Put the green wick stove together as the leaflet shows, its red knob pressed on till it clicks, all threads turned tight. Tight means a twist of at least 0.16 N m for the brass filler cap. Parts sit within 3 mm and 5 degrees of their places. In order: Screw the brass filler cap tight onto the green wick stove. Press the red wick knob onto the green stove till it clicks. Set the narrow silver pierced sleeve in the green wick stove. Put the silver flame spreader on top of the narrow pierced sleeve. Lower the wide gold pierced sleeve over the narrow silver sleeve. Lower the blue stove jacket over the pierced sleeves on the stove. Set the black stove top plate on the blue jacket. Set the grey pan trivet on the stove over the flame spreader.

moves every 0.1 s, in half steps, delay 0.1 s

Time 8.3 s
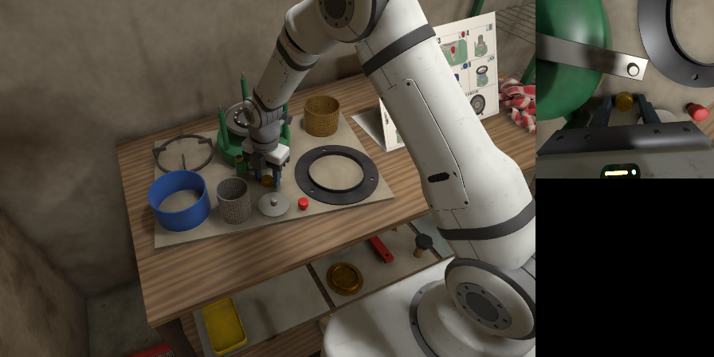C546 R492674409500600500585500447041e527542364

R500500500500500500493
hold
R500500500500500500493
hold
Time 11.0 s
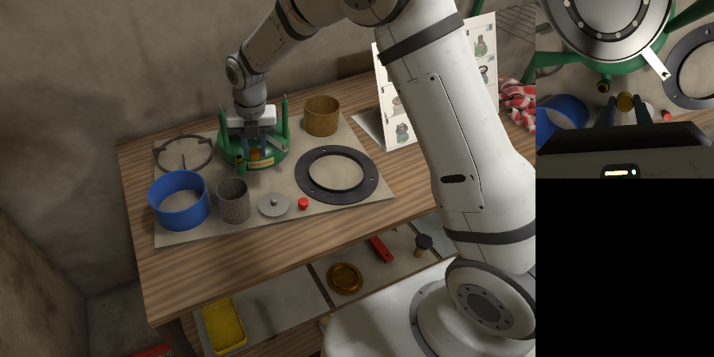C546 R483650413500600500599500511030e530534356

R454488516500460500500
R457492515502462501500
R472500511502474501500
R486510505500486500500
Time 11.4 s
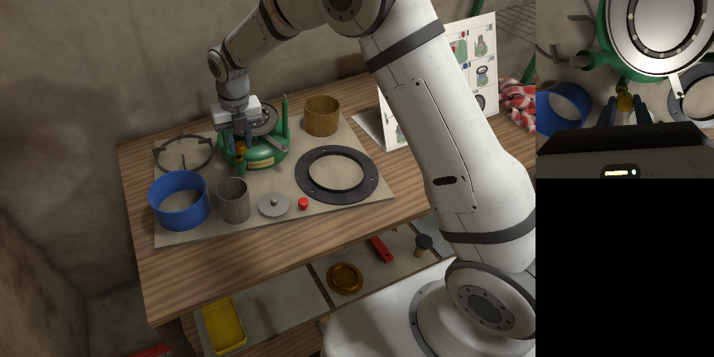C546 R475649415500600500594500534030e527537357

R496508502500496500500
hold
hold
R501500498
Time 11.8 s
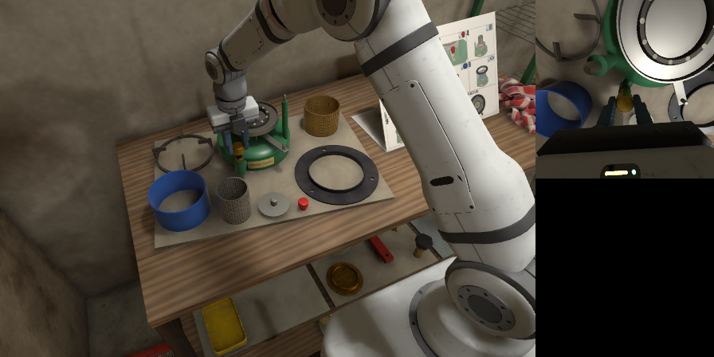C546 R474650416500600500593500537030e526539358

hold
R500504500
R500512500
R499520502498500499500
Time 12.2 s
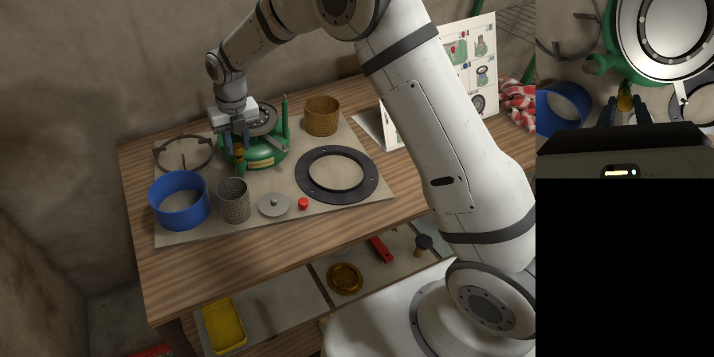C546 R474651416500600500593500537030e525539359

R500522500
R500520500
R501518498
R500514500
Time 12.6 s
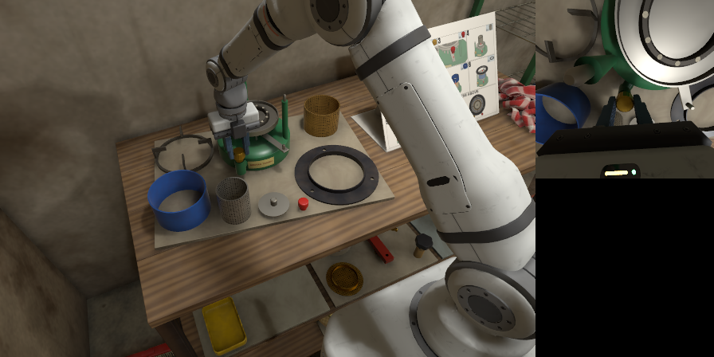C546 R474656416500600500593500537030e524541360

hold
hold
R500504500500528500500
R500504500500558500500
